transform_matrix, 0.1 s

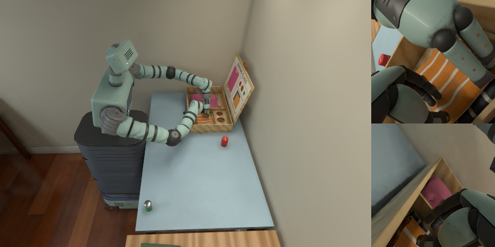R 526 154 52, 14 19 -97, 2 98 20, 19, tips 13 24 104, 18 55 106, 3 55 105. L 603 155 51, 17 19 -97, -2 98 19, 19, tips 13 -24 104, 18 -55 105, 4 -55 105. Base. Camera 410 -979 1042, 3 72 -70, 100 -2 2
right matrix: -0.990 0.016 0.142 0.526 0.043 0.981 0.191 0.154 -0.136 0.195 -0.971 0.052; gripper: 0.019; thumb: 0.013 0.024 0.104; index: 0.018 0.055 0.106; middle: 0.003 0.055 0.105
left matrix: -0.985 -0.021 0.173 0.603 0.013 0.981 0.193 0.155 -0.174 0.192 -0.966 0.051; gripper: 0.019; thumb: 0.013 -0.024 0.104; index: 0.018 -0.055 0.105; middle: 0.004 -0.055 0.105
base: 0.000 0.000 0.000

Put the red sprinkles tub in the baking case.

right matrix: -0.989 0.015 0.145 0.526 0.052 0.965 0.256 0.158 -0.136 0.261 -0.956 0.055; gripper: 0.017; index: 0.018 0.054 0.106; middle: 0.003 0.054 0.105
left matrix: -0.984 -0.022 0.176 0.603 0.025 0.966 0.257 0.158 -0.175 0.258 -0.950 0.055; gripper: 0.017; thumb: 0.013 -0.025 0.105; middle: 0.003 -0.055 0.105
